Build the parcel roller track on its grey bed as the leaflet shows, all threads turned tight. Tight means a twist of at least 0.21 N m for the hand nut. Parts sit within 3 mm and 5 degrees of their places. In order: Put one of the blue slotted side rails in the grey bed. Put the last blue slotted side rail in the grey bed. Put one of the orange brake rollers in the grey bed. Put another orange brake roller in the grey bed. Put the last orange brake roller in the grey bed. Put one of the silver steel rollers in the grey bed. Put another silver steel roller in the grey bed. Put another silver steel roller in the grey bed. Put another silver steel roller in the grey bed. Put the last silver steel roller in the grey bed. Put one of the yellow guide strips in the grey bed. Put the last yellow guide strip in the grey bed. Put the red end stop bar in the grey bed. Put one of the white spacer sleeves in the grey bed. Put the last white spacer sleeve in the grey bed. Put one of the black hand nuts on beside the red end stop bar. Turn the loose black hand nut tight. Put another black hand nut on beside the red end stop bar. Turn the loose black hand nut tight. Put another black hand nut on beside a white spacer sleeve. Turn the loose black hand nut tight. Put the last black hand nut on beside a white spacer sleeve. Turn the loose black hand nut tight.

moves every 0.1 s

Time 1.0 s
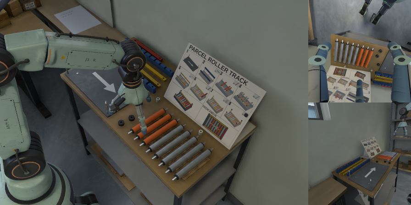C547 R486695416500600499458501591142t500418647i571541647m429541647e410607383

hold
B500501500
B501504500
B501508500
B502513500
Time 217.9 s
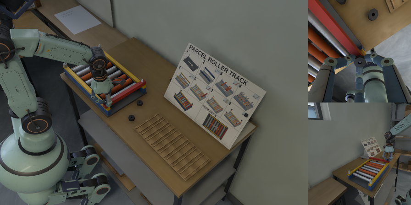C547 R447750479501600500447500415022t500480645i518510646m485509645e374647451

R500499501500552501500
R500499501500532501500
hold
R500499500t500509496i485492492m512495494
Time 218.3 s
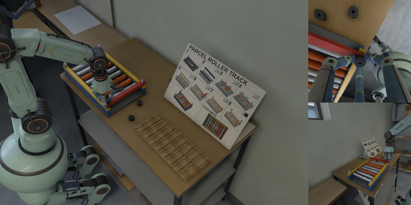C547 R447750480500600499419500441023t500480645i519510646m485509645e375647451

Rt500507497i487494494m509497495
hold
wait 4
R500499500500498500500t500503499i493497498m505498498
R500499500500492500500t500501500i499500500m501500500
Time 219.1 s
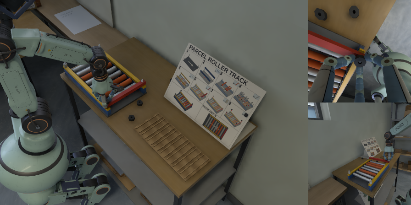C547 R447750479500600499421500439024t500480646i519511646m484509645e375647451

R500499499500472499500t500498500i502501500m498501500
R500499499500452499500t500496500i504501500m497502500
R500500499500443500500
R500500499500440500500i502501500m498502500
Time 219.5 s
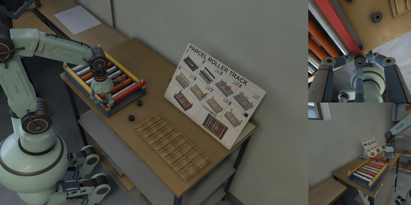C547 R447750479501600500480500402031t500476646i522512646m481511645e375647451

R500500499500440500500t500498500i502501500m497502501
R500500499500440499500t500497500m496502501
R501500499500441499500t500497501i501501500m497502501
R501500499500441500500i501501500m497502501
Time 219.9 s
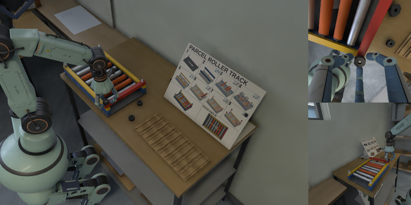C547 R447750479501600501564500423037t500473646i524513647m478513646e374647451

R502500500499441500500
R502500500499441500500
R501500500500440500500
R501500501500441500500
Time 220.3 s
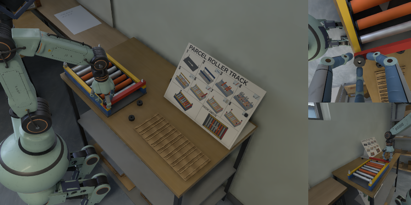C547 R448750479500600500600500502039t500472647i524514647m476514646e375647452

R501500501500441500500
R501500501500440500500
R501500501500441500500
R500500501500440500500
